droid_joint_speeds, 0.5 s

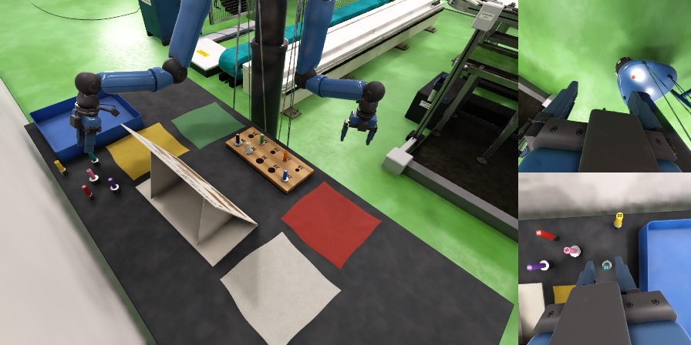R joints 32 26 84 2 -82 -5, 596 -529 99, 40 -21 -89, -45 -89 0, 38. L joints 53 -10 122 0 -111 -53, 251 440 33, 0 0 -100, 0 -100 0, 94. Torso joints 725. Base. Camera 1181 192 786, -65 -11 -75, -20 98 3

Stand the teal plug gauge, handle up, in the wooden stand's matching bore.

[0.00, -0.02, -0.04, 0.00, 0.06, 0.00, 0.59, 0.00, 0.00, 0.00, 0.00, 0.00, 0.00, 0.00, 0.000, 0.000, 0.000, 0.000]
